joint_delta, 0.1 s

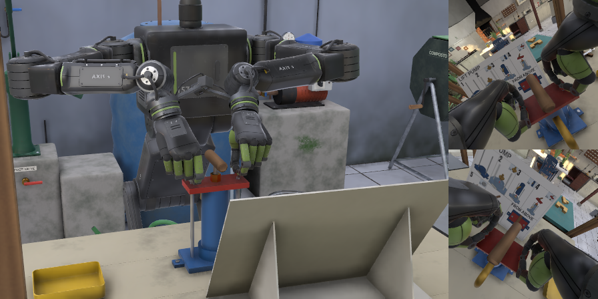R joints 92 49 -88 105 71 -69 60, 529 -169 186, -11 15 -98, 99 4 -11, 2, tips 17 34 106, 19 58 108, 7 44 63, -10 41 57, -22 41 51. L joints 94 14 -94 98 49 -72 90, 535 -66 188, 12 -16 -98, -99 8 -13, 2, tips 18 -34 106, 18 -58 109, 6 -45 63, -10 -41 57, -22 -41 51. Torso joints 405. Base. Camera 1591 -519 612, -89 35 -30, 36 93 1

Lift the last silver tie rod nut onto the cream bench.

R504501504498510497489498t502508496i501492495m500500500r499501500l500500500 L505498504501504491503498t500492496i502509495m500500499r499499499l500500500 B500500500
